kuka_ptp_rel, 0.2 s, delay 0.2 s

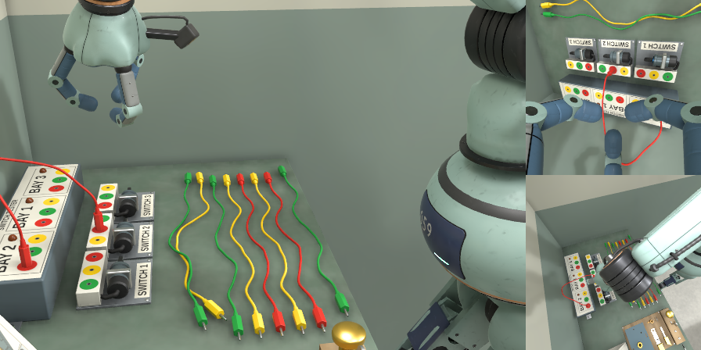R joints -12 24 88 -27 61 -35, 536 20 245, 11 -35 -93, 52 82 -25, 26, tips 0 -21 132, 18 10 132, -18 10 133. Torso joints 273. Base. Camera 455 749 483, -14 -90 -42, -99 15 0

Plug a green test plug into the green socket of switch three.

PTP_REL {A1 4.13, A2 1.80, A3 0.65, A4 0.13, A5 0.02, A6 -1.72}
